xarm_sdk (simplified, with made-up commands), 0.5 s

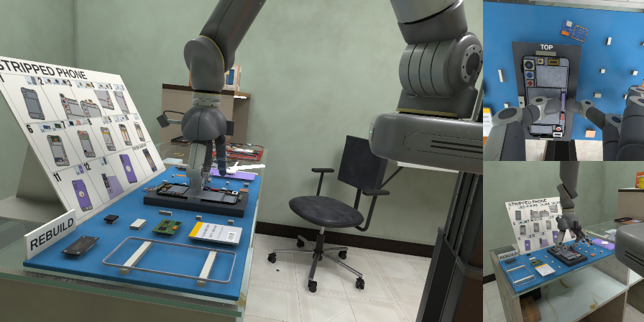R 498 170 36, 0 0 -100, 27 -96 0, 4, tips 0 -15 158, 30 117 163, 0 12 160, -30 120 161. Base. Camera 192 749 240, 34 -92 -21, -93 -37 10
arm.set_servo_cartesian([498.1, 169.7, 36.4, 179.9, 0.3, 15.5])
arm.set_gripper_position(23)
arm.move_thumb(0.0, -15.0, 157.8)
arm.move_index(30.3, 117.5, 163.4)
arm.move_middle(0.0, 12.4, 159.9)
arm.move_ring(-30.3, 120.1, 161.1)
base.move(0.0, 0.0, 0.0)

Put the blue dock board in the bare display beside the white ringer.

arm.set_servo_cartesian([555.4, 186.7, 46.9, 178.2, -2.4, 11.1])
arm.set_gripper_position(51)
arm.move_thumb(0.0, -17.0, 157.8)
arm.move_index(30.3, 122.9, 158.9)
arm.move_middle(0.0, 15.5, 160.1)
arm.move_ring(-30.3, 123.6, 158.6)
base.move(0.1, 0.0, 0.0)
